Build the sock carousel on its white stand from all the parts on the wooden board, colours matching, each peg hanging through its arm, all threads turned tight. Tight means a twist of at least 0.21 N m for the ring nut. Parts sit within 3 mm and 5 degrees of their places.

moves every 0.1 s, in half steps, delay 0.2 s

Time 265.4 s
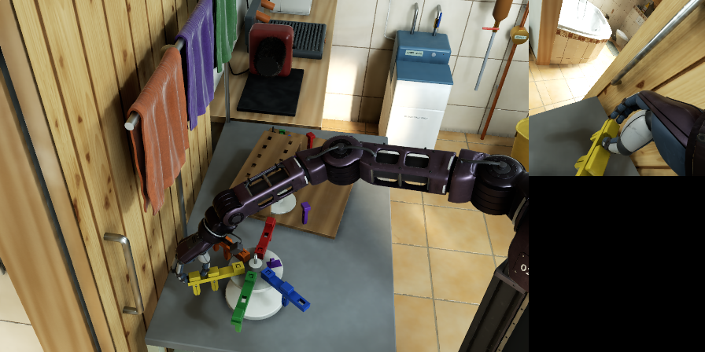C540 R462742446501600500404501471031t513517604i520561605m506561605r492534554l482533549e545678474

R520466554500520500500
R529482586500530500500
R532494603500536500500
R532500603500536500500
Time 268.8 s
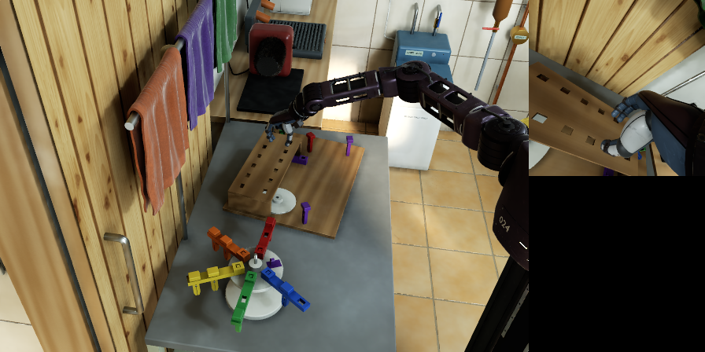C540 R514737570500600500414500551039t513514604i520565605m506565605r492534555l482533550e598672549

R518500517500508500500
R537502540500518500500
R560504568500530500500
R572504580500538500500
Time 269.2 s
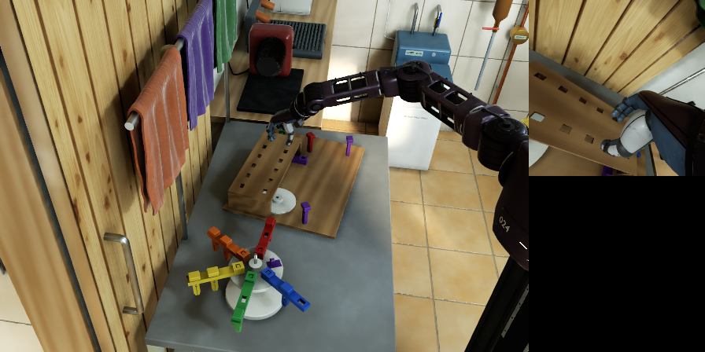C540 R516737572501600500416501553039t513514604i520565605m506565605r492534555l482533550e599672549

R579504592501542502500
R581506593501542502500
R575514588500538500500
R564526571502532499500
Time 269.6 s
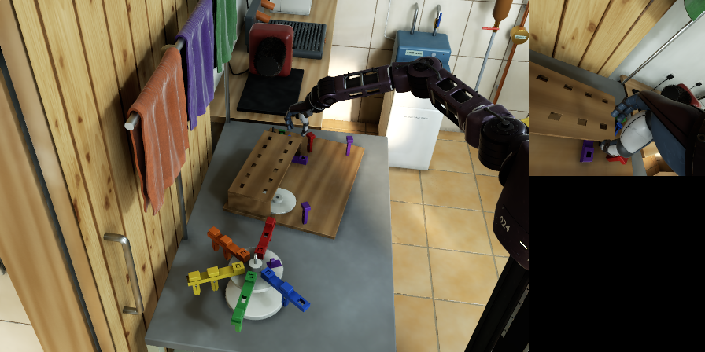C540 R530738589500600500432500573039t513514604i520565605m506565605r492534555l482533550e606671552

R538540542502520499500
R517546515
R503532501500502500500
hold
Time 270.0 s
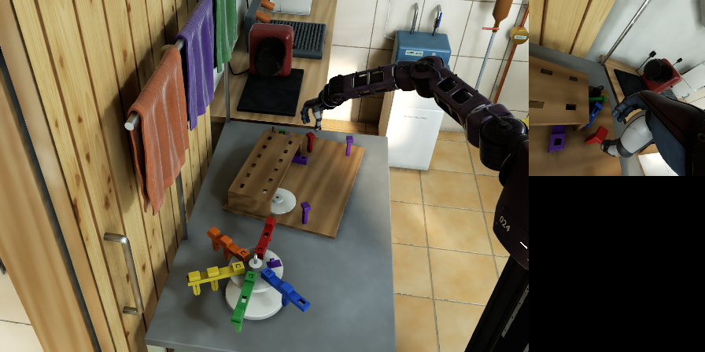C540 R541745601500600500447500585039t513514604i520565605m506565605r492534555l482533550e607672552

hold
hold
hold
R500498496
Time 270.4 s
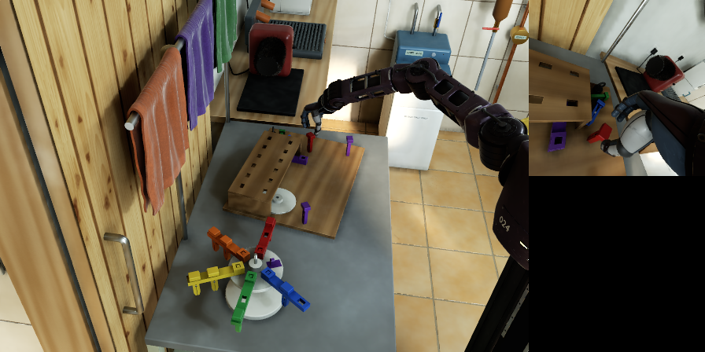C540 R541747601500600500447500585039t513514604i520565605m506565605r492534555l482533550e607672552

R498498494
R497500492
hold
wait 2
R503510501500502500500
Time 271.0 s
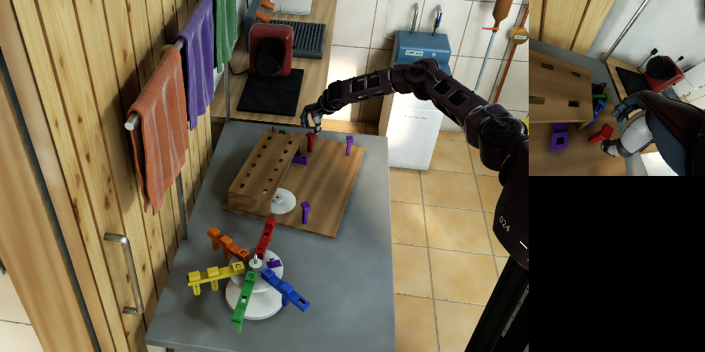C540 R540747601500600500447500585039t513514604i520565605m506565605r492534555l482533550e606672552

R504520502502504499500
R503526501
R501524497t500506500i500495500m500495500
R502516496
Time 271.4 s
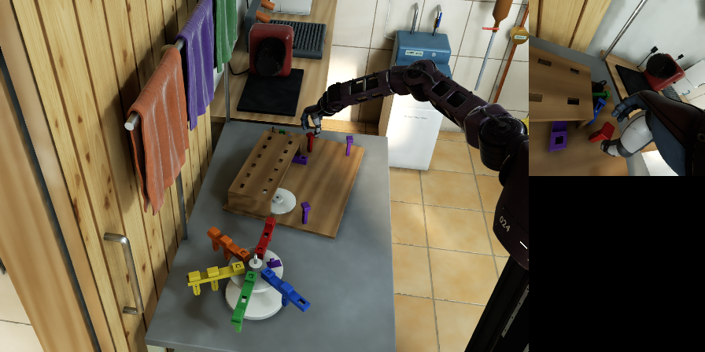C540 R541750602500600500448500585039t513514604i520565605m506565605r492534555l482533550e605673551

R502510496i500495500m500495500
Rt500504500i500495500m500495500
Rt500504500i500495500m500495500
Ri500495500m500495500
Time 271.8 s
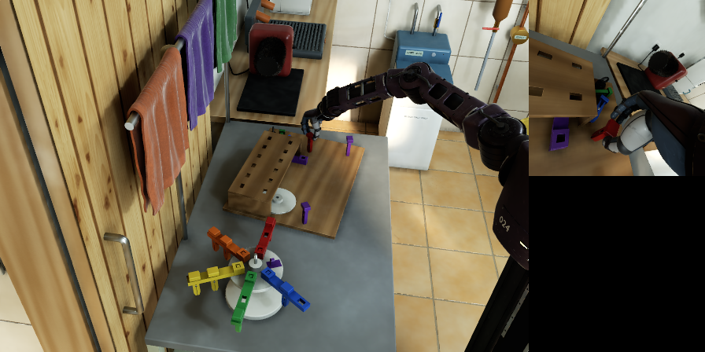C540 R541753602500600500448500586028t513519604i520560605m505560605r492534555l482533550e603675551

Rt500499500i500495500m500494500
Rt500504499i499499500m500498499
Rt501511497i499497499m500497498r500500498l500500498
Rt501518495i499496498m499496497l501500498
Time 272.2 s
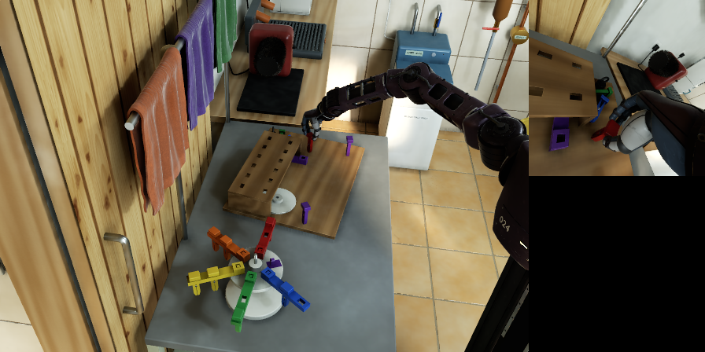C540 R541753602500600501448500586023t513519605i520555606m506555606r492534555l482533550e603675551

R501484494500498500500t501516496i499494498m499494498r500500497
R500458493i499492498m499492497l501501498
R495442470498484501500r500500498
R485440431498464501500r500500498l500500498
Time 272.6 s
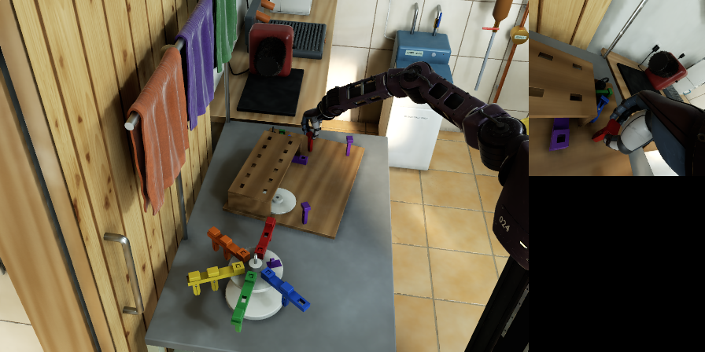C540 R541751602500600500448500585021t513522604i520556605m505556605r492534553l482533548e603674551

R472450397500444500500r500500498l500500498
R466460379501434502500e540490510
R464470372501430502500m500493498r500500498l500500498e526496507
R464472369498430501500e513500506
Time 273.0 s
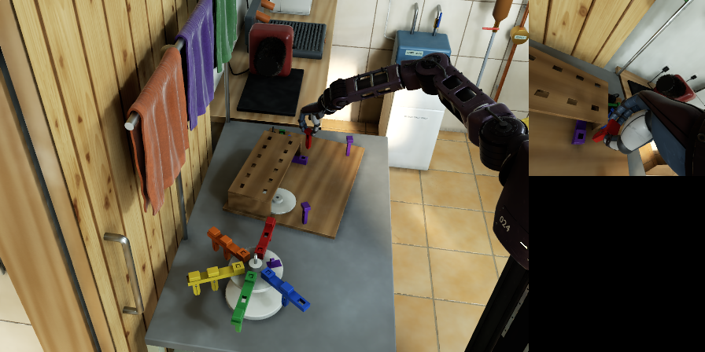C540 R537741588500600500427500569021t513522604i520556605m505556605r492534550l482534546e612669554

R464472369498430501500
R464474369498428501500r500501499l500501499
R462474370500426500500
R461472368498428501500
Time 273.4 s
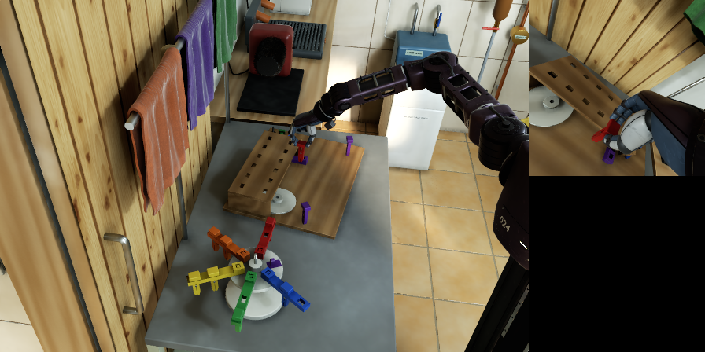C540 R529735561499600500403499523021t513522604i520556605m505556605r492534549l482534544e616669554

R461472368498428501500
R465472370498430501500r499501499l500501499
R465472370498430501500
R464472372499430503500
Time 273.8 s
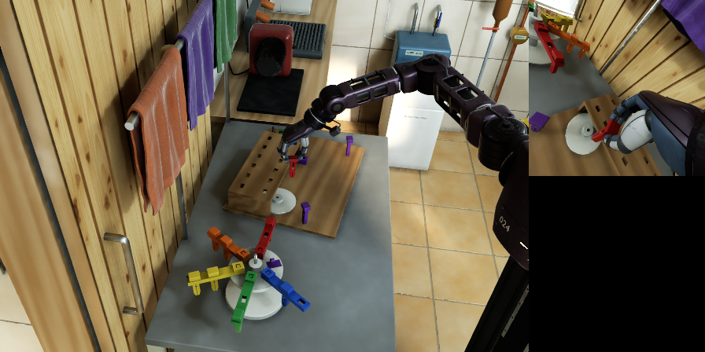C540 R522730539498600500402498480021t513522604i520556605m505556605r492535548l482535543e610669553

R464472372499428503500
R464472372498428501500
R464470372498428501500e407506447
R464470372498430501500e404502435
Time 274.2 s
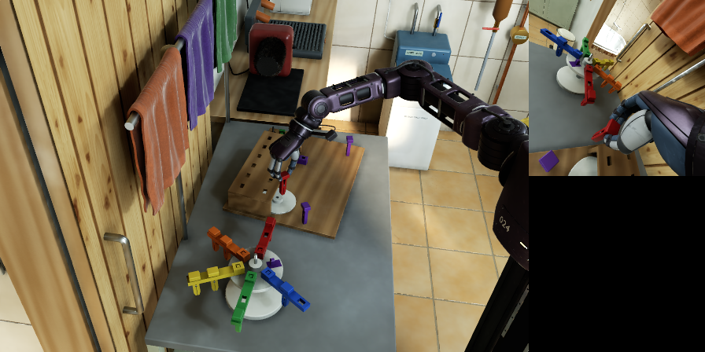C540 R514724511498600498426497433021t513522604i520556605m505556605r491535547l482535543e594672547

R467476377499432503500e406500427
R470486389500438500500
R478506417500454500500
R489530453500474500500
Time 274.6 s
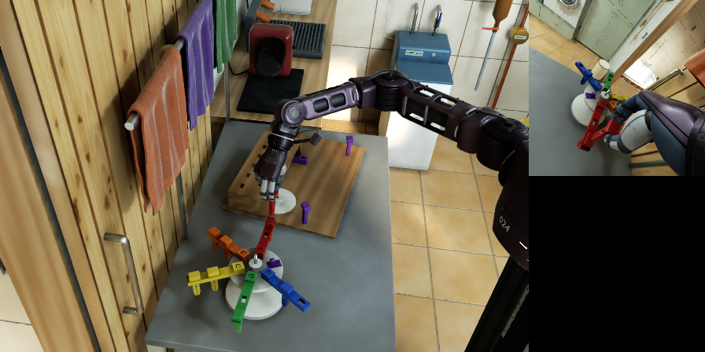C540 R507720490498600496460496409021t513522604i520556605m505556605r491535547l482535543e580672537

R498536482
R503522498499498503500
Rt500514496r500501500
hold
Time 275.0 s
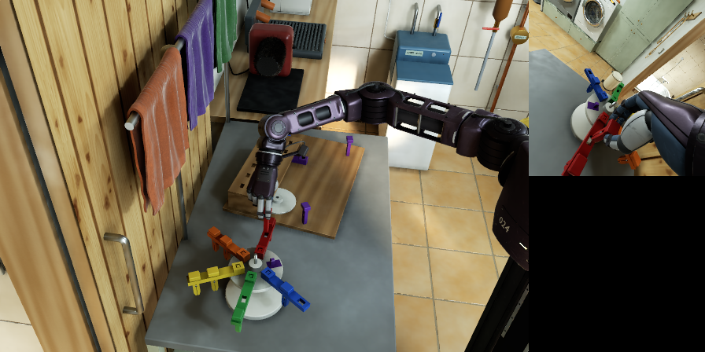C540 R504724481500600496475496403021t513522604i520556605m505556605r491535547l482535543e570675527

hold
hold
R502498499
hold
R503498501
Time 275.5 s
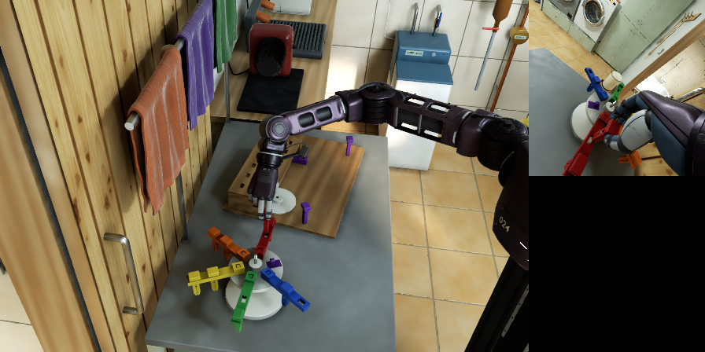C540 R505725481499600496475496403021t512522604i520556605m505556605r491536547l482535543e571675527

hold
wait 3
R503500501497502499500
R501502502494502499500
R501506502
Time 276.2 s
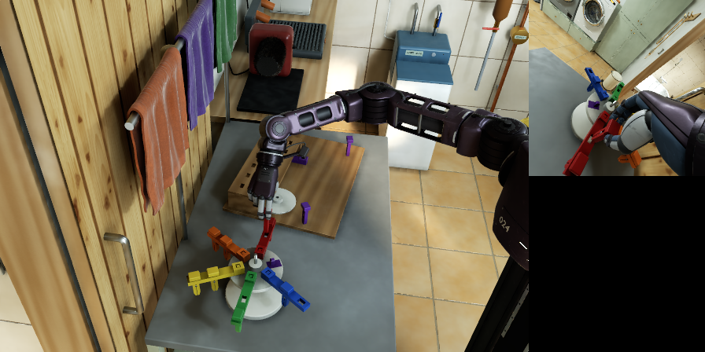C540 R505725482499600496475495403021t512522604i520556605m505556605r491536547l482535543e571675528

R502508499
R502510496500500500500
R502510496
R503512498
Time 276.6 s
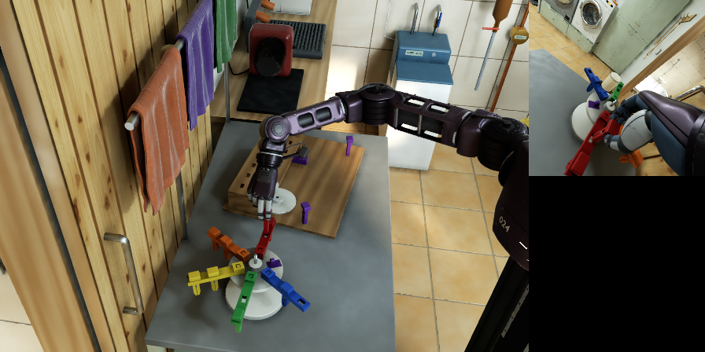C540 R505726482499600493475493404021t512522604i520556605m505556605r491536547l482535543e571676527

R502512499
R502510499
R502508499
R503506498
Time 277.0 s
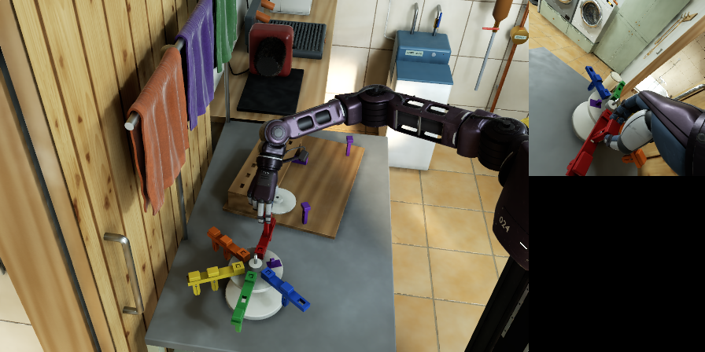C540 R505729482500600493474493404021t512522604i520556605m505556605r491536547l482535543e571677527

R503502498
hold
hold
R503514498
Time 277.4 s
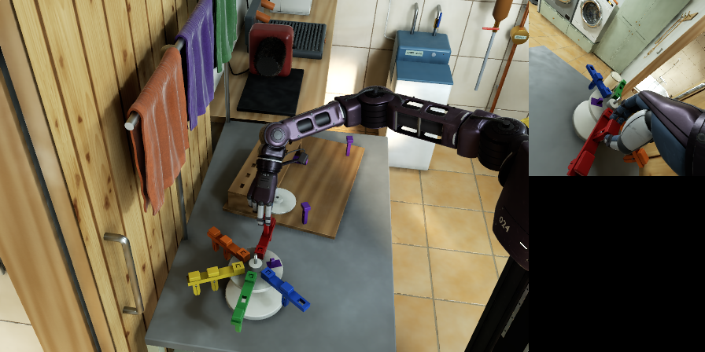C540 R505730482499600493474493404021t512522604i520556605m505556605r491536547l482535543e571678527

R502532496
R502544496
R501542497
R502536496
R502528496
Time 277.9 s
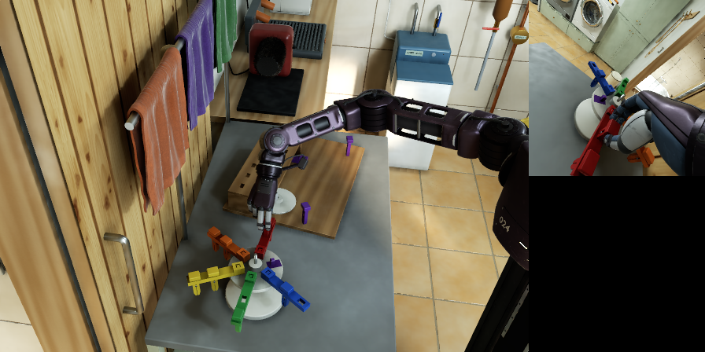C540 R505735482500600493474493404021t512522604i520556605m505556605r491536547l482535543e570680526

R502518499
R502510499t501511498i500494499m500494498
R502504499500500500500t500504499i500498499m500498499
Rt500499500i500501500m500501500
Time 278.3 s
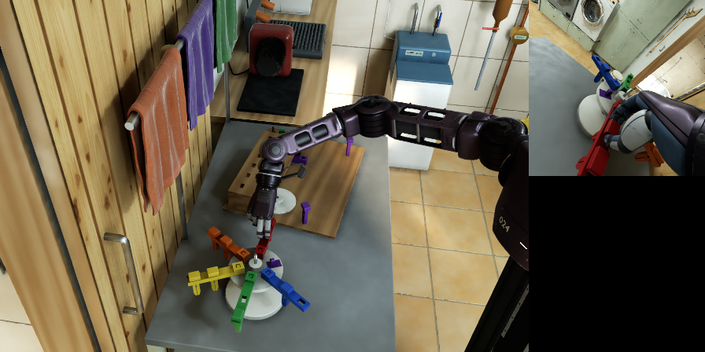C540 R505741481500600493474493404021t512522604i520556605m505556605r491536547l482535543e570683525

R503500498t500497500i500504500m500503500
Rt500496500i500505500m500504500
hold
hold
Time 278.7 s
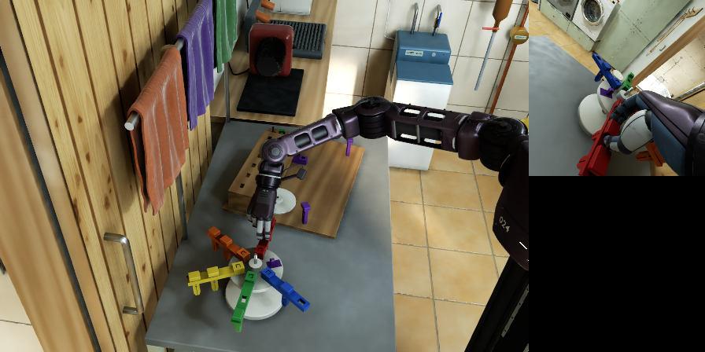C540 R504742481500600493474493404025t512520604i520557605m505558606r491536547l482535543e570684524

Rt500497500
hold
hold
hold
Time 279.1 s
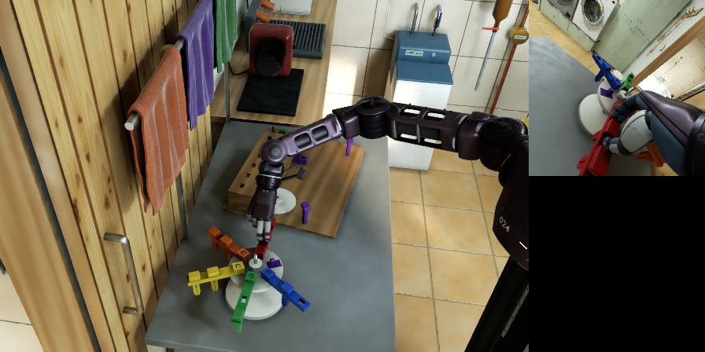C540 R505742481500600493474493404031t512518604i520561605m505561606r491536547l482535543e570684524

Rt501498500
R502490499
R502474499
R502462499t501501501r500498508l501497507e500478507
R503460498
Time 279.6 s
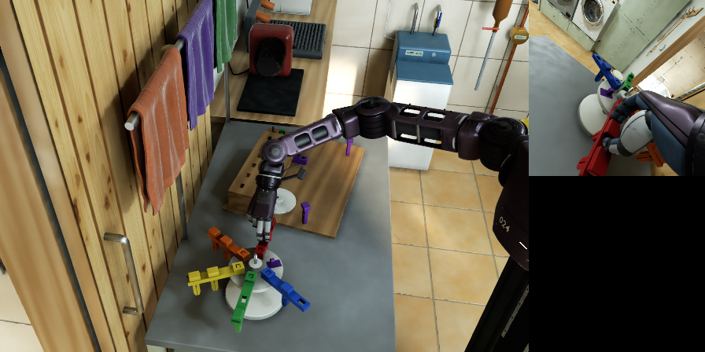C540 R505742481500600493474493404032t512516604i520561605m505561606r491536547l482535543e570684524

R503470498t500502500
Rr500499502l500500502
Rr500500501
R502498499
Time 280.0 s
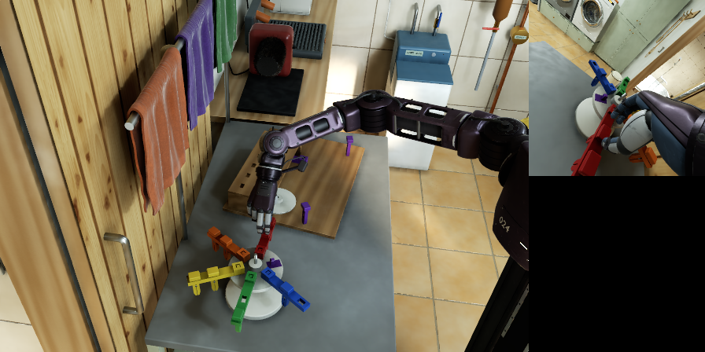C540 R505735481500600493474493404031t513517605i520561605m505561606r491534555l482532549e570680526

hold
B500500499
B500500492
B500500478
B500500460
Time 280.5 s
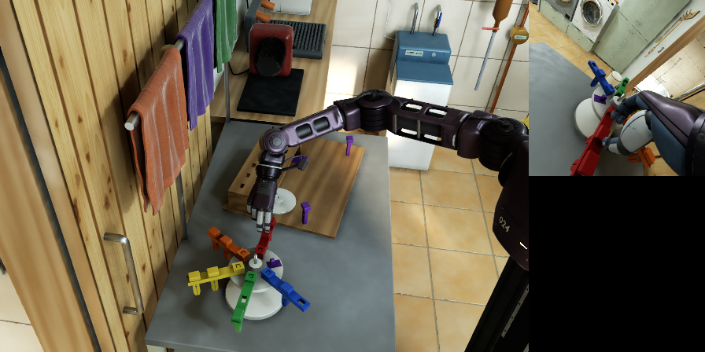C540 R505735482500600493474493404031t513518604i520561605m505561606r491534555l482533550e571680526

B500500445
B500499434
B501499428
B501499425
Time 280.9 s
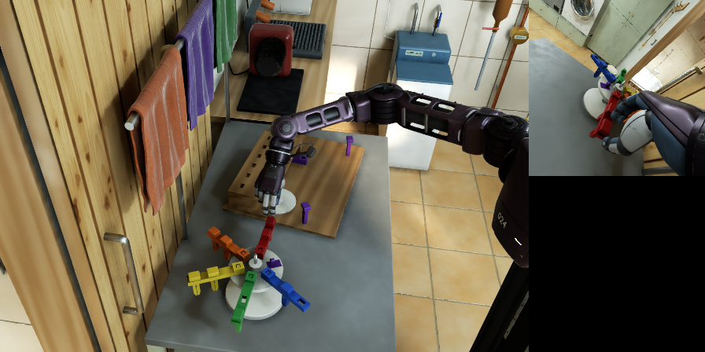C540 R510735500499600493463493407031t513518604i520561605m505561606r491534556l482533550e579680534

B500500427
B500500434
B500500444
B500499458
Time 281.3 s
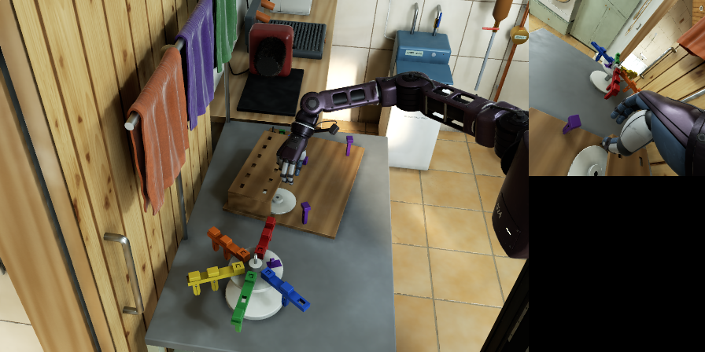C540 R524735530498600493444493417031t513518604i520561605m505561606r491534556l482533550e599680549

B500499474
hold
hold
hold
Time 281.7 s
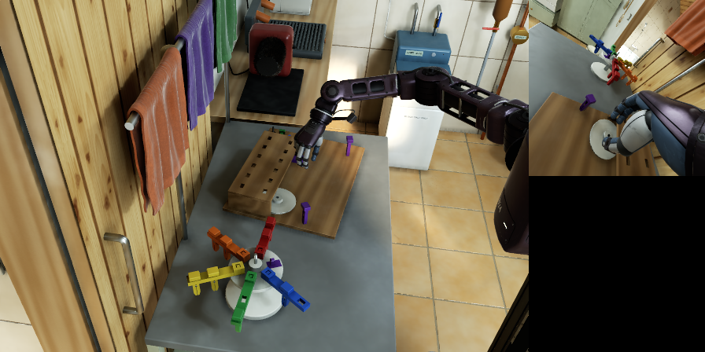C540 R535735544497600494436493424031t513518604i520561605m505561606r491534556l482533550e613680556

hold
hold
R502498506499514498500
R501500513501530497500
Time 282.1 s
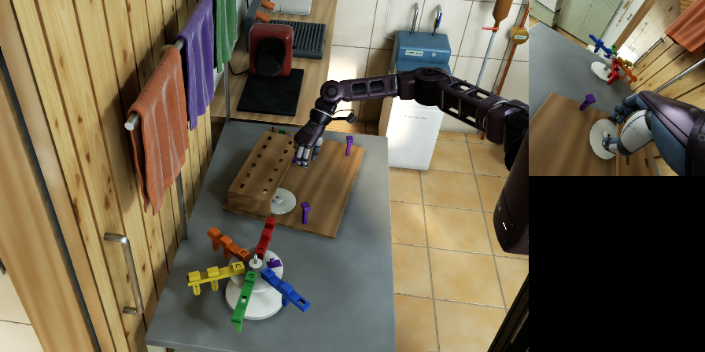C540 R534735544497600494436493423031t513518604i520561605m505561606r491534556l482533550e613680556

R501500523500548496500
R503500531498560494500
R501500535497568492500
R502502537497570492500
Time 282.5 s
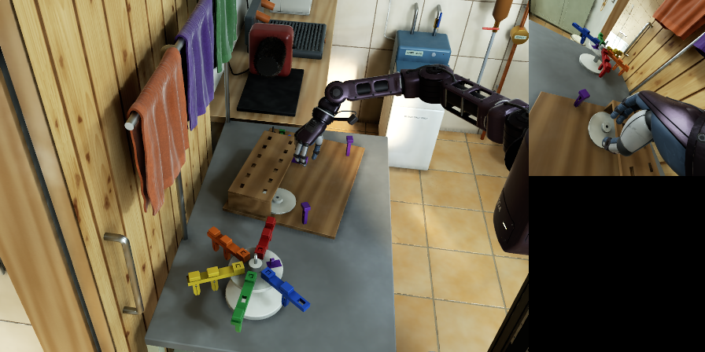C540 R534735547498600494420495440031t513518604i520561605m505561606r491534556l482533550e616679558

R502502537496572493500
R502502537496572493500e514478508
R502502537494574494500
R500502538494574494500
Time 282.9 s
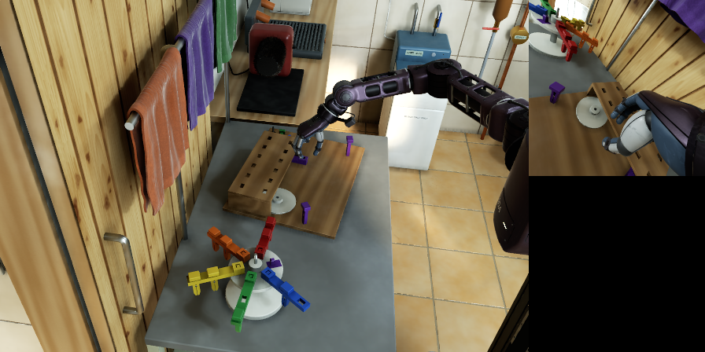C540 R535736556500600492401499489031t513518604i520561605m505561606r491534556l482533550e622675561

R502502537492574495500
R501502539491574496500
R503502538492574498500
R502502537492574498500
